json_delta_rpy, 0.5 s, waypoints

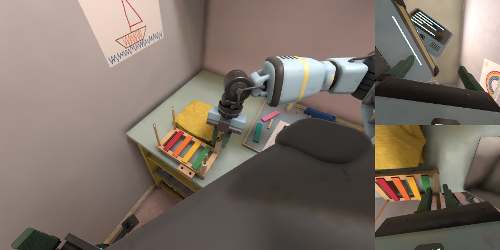R 358 -281 109, -16 22 -96, -81 -58 0, 27. L 225 92 305, 0 -20 98, 77 63 13, 110. Base. Head -30 50. Camera 160 -39 551, 56 -32 -77, -50 -87 0

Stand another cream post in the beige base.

{"right": {"position": {"x": 31.8, "y": -62.9, "z": 53.0}, "rotation": {"roll": -1.1, "pitch": -2.9, "yaw": 6.4}, "grip": 0.31}, "left": {"position": {"x": -0.2, "y": 0.3, "z": 0.3}}}
